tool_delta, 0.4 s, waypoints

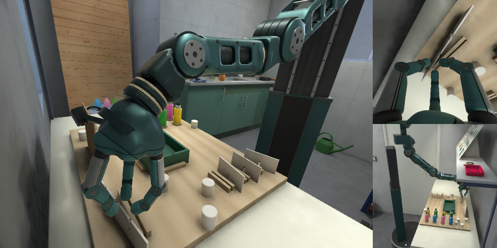R -81 219 214, -10 99 -10, 70 14 70, 22, tips 0 -20 153, 17 10 153, -17 10 153. Base. Camera 1158, 3 35 94, 100 -8 0

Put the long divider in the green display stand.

R501503518500500500499t500500500i500500500m500500500
